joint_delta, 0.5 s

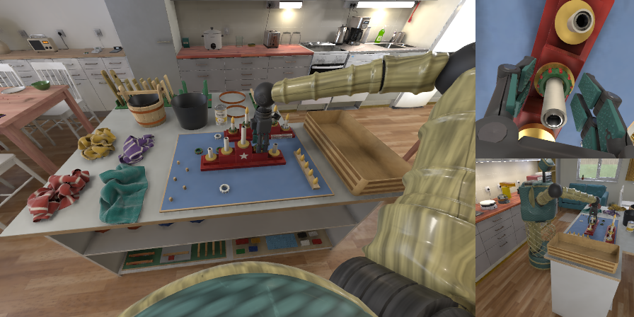R joints 133 55 41 114 -73 -71 -34, 669 -335 109, 1 0 -100, -98 18 -1, 58. Torso joints 559. Base. Head -20 43. Camera 128 -29 593, 69 -25 -68, -34 -94 0

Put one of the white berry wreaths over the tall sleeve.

R551499534489551431491500 B500500500
